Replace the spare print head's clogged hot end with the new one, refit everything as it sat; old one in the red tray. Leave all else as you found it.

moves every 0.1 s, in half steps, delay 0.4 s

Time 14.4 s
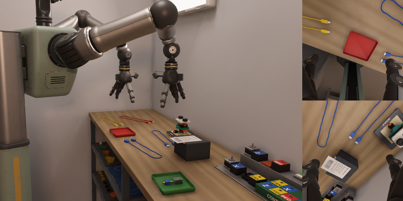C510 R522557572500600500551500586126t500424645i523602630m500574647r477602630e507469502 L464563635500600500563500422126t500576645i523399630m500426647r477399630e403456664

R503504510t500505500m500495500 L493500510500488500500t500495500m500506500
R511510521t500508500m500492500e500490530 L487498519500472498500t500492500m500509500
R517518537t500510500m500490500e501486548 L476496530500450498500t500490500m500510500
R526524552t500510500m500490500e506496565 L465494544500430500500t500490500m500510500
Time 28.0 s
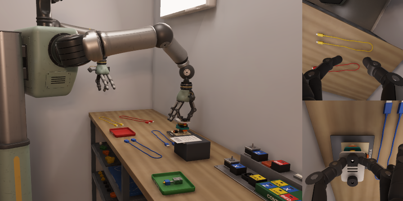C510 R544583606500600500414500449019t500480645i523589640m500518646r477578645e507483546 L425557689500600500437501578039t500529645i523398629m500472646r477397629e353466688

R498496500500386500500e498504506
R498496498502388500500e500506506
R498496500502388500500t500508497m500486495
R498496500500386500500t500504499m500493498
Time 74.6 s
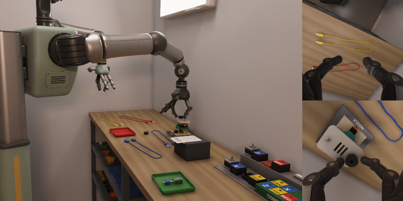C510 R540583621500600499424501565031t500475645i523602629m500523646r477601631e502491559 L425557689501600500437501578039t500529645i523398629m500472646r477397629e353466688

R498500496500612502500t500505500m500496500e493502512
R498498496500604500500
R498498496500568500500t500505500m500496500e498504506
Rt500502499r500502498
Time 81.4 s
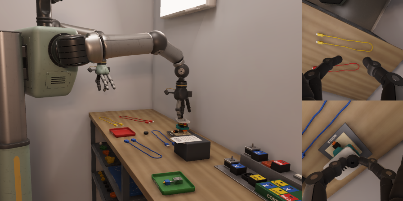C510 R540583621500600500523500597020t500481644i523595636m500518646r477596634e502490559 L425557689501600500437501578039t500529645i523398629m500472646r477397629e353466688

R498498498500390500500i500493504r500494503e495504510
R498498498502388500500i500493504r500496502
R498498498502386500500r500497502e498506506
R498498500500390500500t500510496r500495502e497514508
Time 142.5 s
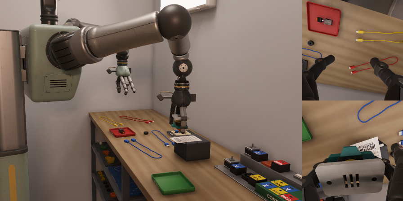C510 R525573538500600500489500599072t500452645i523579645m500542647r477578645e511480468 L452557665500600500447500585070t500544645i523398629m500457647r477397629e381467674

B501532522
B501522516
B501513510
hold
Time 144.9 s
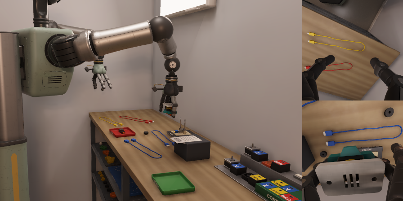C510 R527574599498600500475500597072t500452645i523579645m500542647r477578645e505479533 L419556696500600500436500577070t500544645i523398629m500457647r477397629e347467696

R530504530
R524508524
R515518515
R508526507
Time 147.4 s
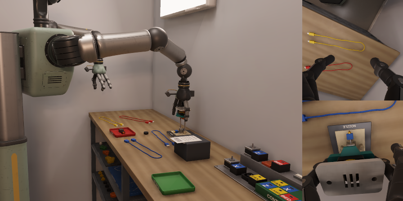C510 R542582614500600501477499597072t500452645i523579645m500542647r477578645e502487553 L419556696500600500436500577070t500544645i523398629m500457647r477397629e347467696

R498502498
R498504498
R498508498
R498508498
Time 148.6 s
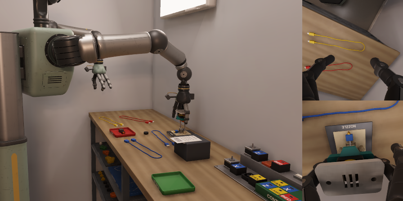C510 R542586614500600501477499597072t500452645i523579645m500542647r477578645e502490554 L419556696500600500436500577070t500544645i523398629m500457647r477397629e347467696

R498500500
hold
R496498500
R496498498
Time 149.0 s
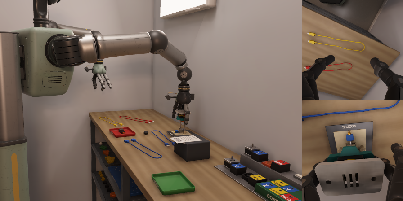C510 R542587614500600501477499597072t500452645i523579645m500542647r477578645e502490554 L419556696500600500436500577070t500544645i523398629m500457647r477397629e347467696

R496498496
R498500496
hold
hold
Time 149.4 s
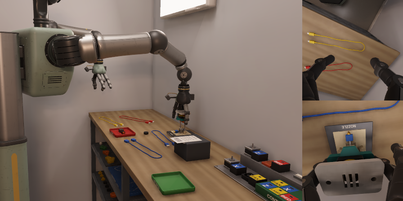C510 R542587614500600501477499597072t500451645i523579645m500541647r477578645e502490554 L419556696500600500436500577070t500544645i523398629m500457647r477397629e347467696

R498500498
R498506498
R498506498
hold
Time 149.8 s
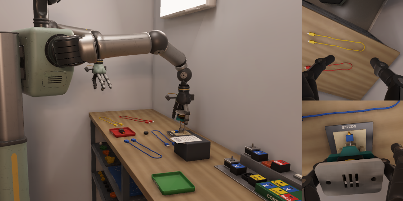C510 R542587614500600501477499597072t500451645i523579645m500542647r477578645e502490554 L419556696500600500436500577070t500544645i523398629m500457647r477397629e347467696

hold
hold
R498498498
R498500498
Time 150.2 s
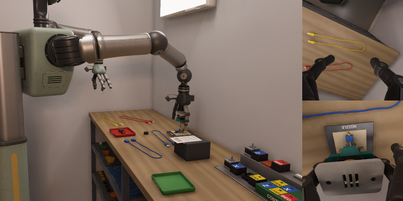C510 R542588614500600501477499597072t500451645i523579645m500542647r477578645e502491554 L419556696500600500436500577070t500544645i523398629m500457647r477397629e347467696

R498504498
R498508498
R498510498
R498510498
R498508498
R498506498
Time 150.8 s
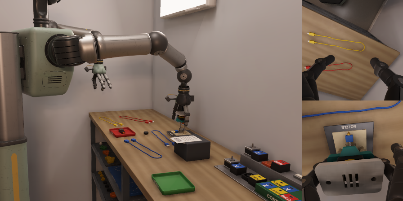C510 R542589614500600501477499597072t500451645i523579645m500542647r477578645e502492554 L419556696500600500436500577070t500544645i523398629m500457647r477397629e347467696

R498504498
hold
hold
hold
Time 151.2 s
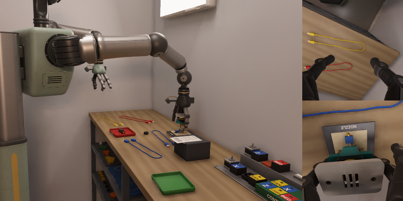C510 R542592614500600501477499597072t500451645i523579645m500542647r477578645e502493555 L419556696500600500436500577070t500544645i523398629m500457647r477397629e347467696

hold
R496498498502498500500
R496502498
R498504498
R498508498
R498508498
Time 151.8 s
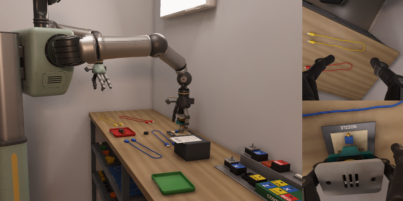C510 R542592614500600501476499597072t500451645i523579645m500541647r477578645e502493554 L419556696500600500436500577070t500544645i523398629m500457647r477397629e347467696

R498510498
R498508498
R496508498
R496508498
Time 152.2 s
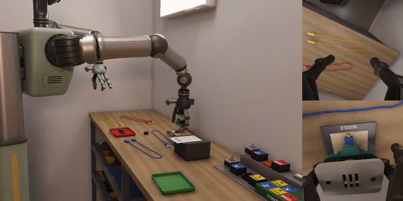C510 R542594614500600502476498597072t500451645i523579645m500541646r477578645e502494554 L419556696500600500436500577070t500544645i523398629m500457647r477397629e347467696

R498508498
R498508498e495502514
R496506498e495500514
Re495506510 Le506502500
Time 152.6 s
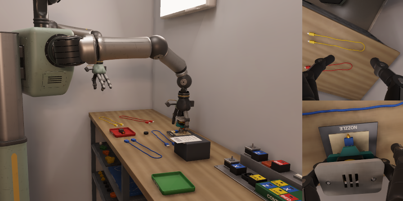C510 R542596614500600502476498597072t500451645i523579645m500541646r477578645e502496555 L419556696500600500436500577070t500544645i523398629m500457647r477397629e347467696

hold
R498498498
hold
hold
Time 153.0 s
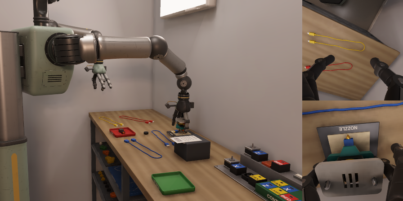C510 R542598614500600502476498597072t500451645i523579645m500541646r477578645e502496556 L419556696500600500436500577070t500544645i523398629m500457647r477397629e347466696

hold
hold
hold
hold
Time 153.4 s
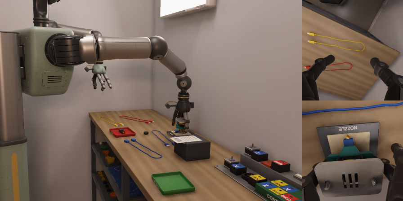C510 R542598614500600502476498597072t500451645i523579645m500541646r477578645e502496555 L419556696500600500436500577070t500544645i523398629m500457647r477397629e347467696

R496494498
R496490498
hold
R498498498
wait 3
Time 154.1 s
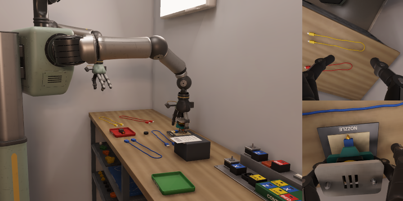C510 R542597614500600502476498597072t500451645i523579645m500541646r477578645e502495555 L419556696500600500436500577070t500544645i523398629m500457647r477397629e347467696

hold
R496500500
R496502500
R496506498
R496506498
hold
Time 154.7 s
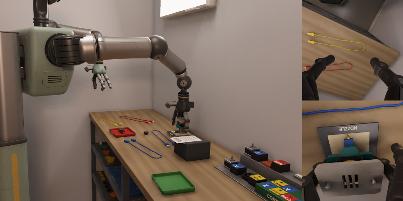C510 R542597614500600502476498597072t500451645i523579645m500541646r477578645e502496555 L419556696500600500436500577070t500544645i523398629m500457647r477397629e347467696

R498498498
hold
hold
R496498498
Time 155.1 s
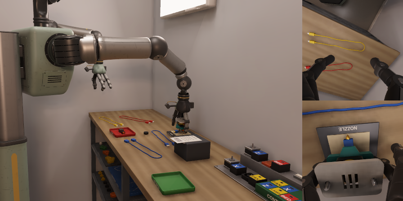C510 R542598614500600502476498597072t500451645i523579645m500541646r477578645e502496555 L419556696500600500436500577070t500544645i523398629m500457647r477397629e347467696

hold
hold
R496494498
R496490498
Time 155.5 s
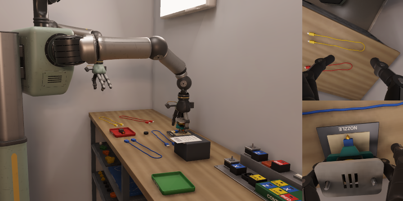C510 R542598614500600502476498597072t500451645i523579645m500541646r477578645e502496555 L419556696500600500436500577070t500544645i523398629m500457647r477397629e347467696

hold
R498498500
hold
hold
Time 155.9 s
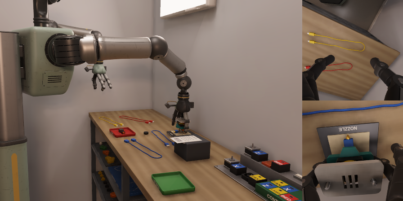C510 R542597614500600502476498597072t500451645i523579645m500541646r477578645e502495555 L419556696500600500436500577070t500544645i523398629m500457647r477397629e347467696

R496498498
hold
hold
hold
hold
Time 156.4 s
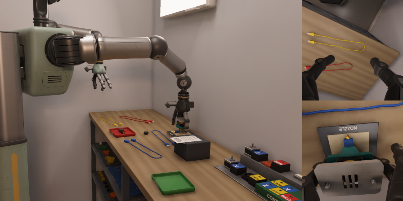C510 R542597614500600502476498597072t500451645i523579645m500541646r477578645e502496555 L419556696500600500436500577070t500544645i523398629m500457647r477397629e347467696

R496500500
R496502500
R496504500
R496504498
R496506498
hold
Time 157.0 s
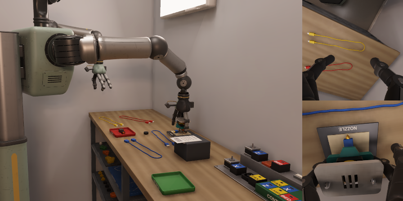C510 R542597614500600502476498597072t500451645i523579645m500541646r477578645e502496555 L419556696500600500436500577070t500544645i523398629m500457647r477397629e347467696

R498498498
hold
hold
R496498498
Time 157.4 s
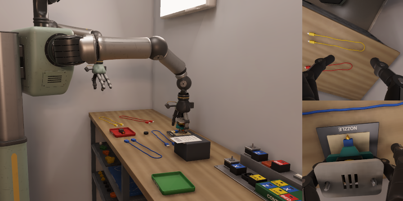C510 R542598614500600502476498597072t500450645i523579645m500540646r477578645e502496555 L419556696500600500436500577070t500544645i523398629m500457647r477397629e347467696

hold
hold
R496494498
R496488500
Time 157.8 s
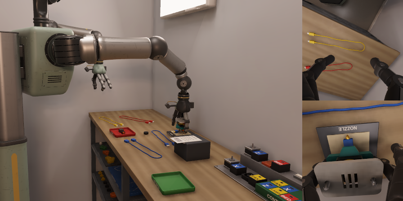C510 R542598614500600502476498597072t500450645i523579645m500540646r477578645e502496555 L419556696500600500436500577070t500544645i523398629m500457647r477397629e347467696

hold
R496494502
R494498500
R494498498
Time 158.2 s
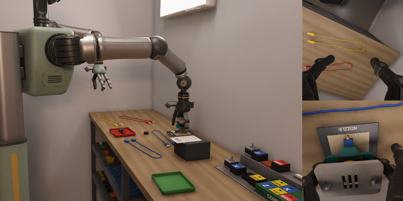C510 R542597614500600502476498597072t500450645i523579645m500540646r477578645e502496555 L419556696500600500436500577070t500544645i523398629m500457647r477397629e347467696

R496498496
R498498496
R500498498
R500500500
